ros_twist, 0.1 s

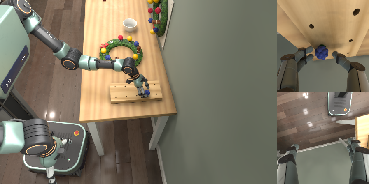R 397 -332 342, 0 0 -100, 0 100 0, 126, tips 0 -75 146, 12 74 147, -12 74 147. L 698 199 67, 51 -7 -86, 14 99 0, 50, tips 0 34 146, 12 -33 147, -12 -33 147. Base. Camera 641 -489 1048, 0 57 -82, 99 8 6

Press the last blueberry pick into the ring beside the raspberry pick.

right_twist: {linear: {x: 0.000, y: 0.000, z: 0.000}, angular: {x: 0.00, y: 0.00, z: 0.00}}
right_gripper: {position: 0.126}
right_thumb: {thumb_x: 0.000, thumb_y: 0.000, thumb_z: 0.000}
right_index: {index_x: 0.000, index_y: 0.000, index_z: 0.000}
right_middle: {middle_x: 0.000, middle_y: 0.000, middle_z: 0.000}
left_twist: {linear: {x: 0.000, y: 0.000, z: 0.000}, angular: {x: 0.00, y: 0.00, z: 0.00}}
left_gripper: {position: 0.050}
left_thumb: {thumb_x: 0.000, thumb_y: 0.000, thumb_z: 0.000}
left_index: {index_x: 0.000, index_y: 0.000, index_z: 0.000}
left_middle: {middle_x: 0.000, middle_y: 0.000, middle_z: 0.000}
cmd_vel: {linear: {x: 0.000, y: 0.000}, angular: {z: 0.00}}
